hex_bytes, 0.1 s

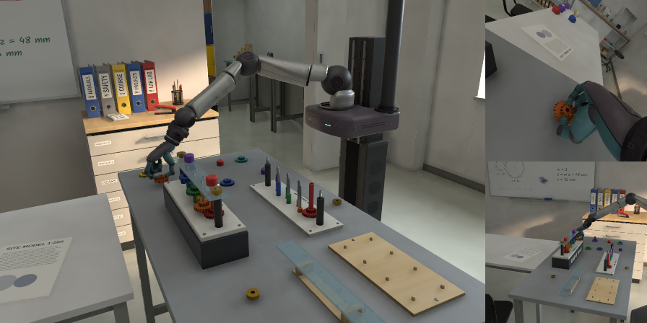R -311 509 1266, 4 99 -10, -94 0 -34, 12, tips 17 28 106, 18 65 108, 6 44 69, -10 40 61, -21 40 55. Base. Camera 532, -1 34 94, 100 4 0

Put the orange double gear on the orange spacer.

8A37537998087FC7E3FFF800800800800800800800800800800800800800800800800800800
